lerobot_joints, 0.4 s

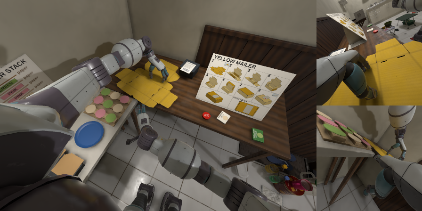R joints 31 14 -78 104 -21 -64 60, 419 236 741, 23 12 -97, 85 46 26, 119, tips 22 28 153, 37 177 120, 7 189 126. L joints 68 28 -58 42 98 -83 -86, 768 264 826, -14 1 -99, 2 100 1, 75, tips 21 -10 153, 30 -105 154, 6 -105 154. Torso joints 554. Base. Camera 114 22 1521, 51 18 -84, 34 -94 0
{"right_j1.pos": 30.5, "right_j2.pos": 14.2, "right_j3.pos": -78.4, "right_j4.pos": 104.3, "right_j5.pos": -20.5, "right_j6.pos": -63.5, "right_j7.pos": 59.8, "right_grip.pos": 100, "right_thumb_x.pos": 21.7, "right_thumb_y.pos": 27.6, "right_thumb_z.pos": 153.0, "right_index_x.pos": 37.4, "right_index_y.pos": 177.3, "right_index_z.pos": 119.7, "right_middle_x.pos": 6.9, "right_middle_y.pos": 188.9, "right_middle_z.pos": 126.2, "left_j1.pos": 67.8, "left_j2.pos": 28.3, "left_j3.pos": -58.2, "left_j4.pos": 41.9, "left_j5.pos": 97.9, "left_j6.pos": -82.8, "left_j7.pos": -85.9, "left_grip.pos": 63, "left_thumb_x.pos": 21.4, "left_thumb_y.pos": -10.2, "left_thumb_z.pos": 153.3, "left_index_x.pos": 29.8, "left_index_y.pos": -105.5, "left_index_z.pos": 154.5, "left_middle_x.pos": 6.0, "left_middle_y.pos": -104.8, "left_middle_z.pos": 154.0, "t1.pos": 554.1, "forward.pos": 0.0, "left.pos": 0.0, "turn_left.pos": 0.0}

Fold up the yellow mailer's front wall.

{"right_j1.pos": 34.2, "right_j2.pos": 14.5, "right_j3.pos": -76.0, "right_j4.pos": 111.3, "right_j5.pos": -14.5, "right_j6.pos": -70.0, "right_j7.pos": 55.4, "right_grip.pos": 100, "right_thumb_x.pos": 21.0, "right_thumb_y.pos": 27.9, "right_thumb_z.pos": 152.8, "right_index_x.pos": 37.2, "right_index_y.pos": 176.6, "right_index_z.pos": 120.3, "right_middle_x.pos": 4.9, "right_middle_y.pos": 191.0, "right_middle_z.pos": 124.2, "left_j1.pos": 68.0, "left_j2.pos": 27.7, "left_j3.pos": -59.0, "left_j4.pos": 41.0, "left_j5.pos": 97.0, "left_j6.pos": -82.9, "left_j7.pos": -85.7, "left_grip.pos": 66, "left_thumb_x.pos": 21.6, "left_thumb_y.pos": -10.9, "left_thumb_z.pos": 153.2, "left_index_x.pos": 29.8, "left_index_y.pos": -105.0, "left_index_z.pos": 154.5, "left_middle_x.pos": 5.9, "left_middle_y.pos": -112.2, "left_middle_z.pos": 156.2, "t1.pos": 553.4, "forward.pos": -0.3, "left.pos": 0.2, "turn_left.pos": 0.0}
